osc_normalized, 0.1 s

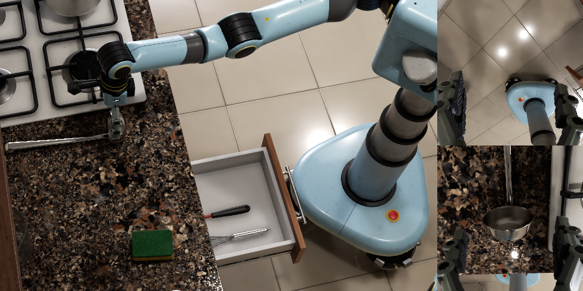R 586 -630 524, 11 -5 -99, -74 -67 -5, 102. L 615 241 400, 0 0 -100, 0 -100 0, 104. Camera 1255 -41 2103, -42 -18 -89, -51 86 6

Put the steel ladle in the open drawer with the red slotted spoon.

[0.013, -0.002, -0.076, 0.000, 0.000, 0.000, -0.95, 0.000, 0.000, 0.000, 0.000, 0.000, 0.000, -1.00]
